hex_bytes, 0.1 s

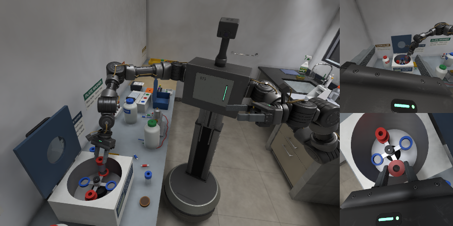R -306 713 603, -16 90 -40, -93 0 38, 41. L 235 296 472, -100 7 3, 5 32 94, 110. Base. Camera 940, 4 56 83, 100 -7 0

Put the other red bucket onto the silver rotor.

7DA7E5845800800800B7B800800800800800800000800800800
